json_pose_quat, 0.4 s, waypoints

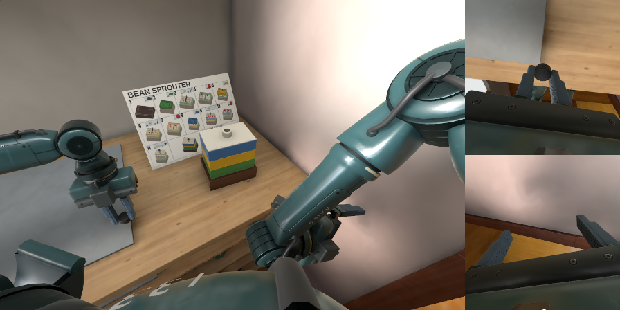R 352 -170 93, 48 -82 -33, 38 -15 91, 110. L 258 338 85, -16 -10 -98, 59 -80 -2, 26. Base. Camera 110 22 488, 72 19 -67, 26 -97 0
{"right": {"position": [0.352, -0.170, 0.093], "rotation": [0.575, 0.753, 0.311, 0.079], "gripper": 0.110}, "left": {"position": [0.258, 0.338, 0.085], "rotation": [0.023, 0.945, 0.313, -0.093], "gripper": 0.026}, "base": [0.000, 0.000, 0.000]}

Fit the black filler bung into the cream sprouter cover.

{"left": {"position": [0.336, 0.288, 0.136], "rotation": [0.024, 0.945, 0.312, -0.093], "gripper": 0.000}, "base": [0.000, 0.000, 0.001]}
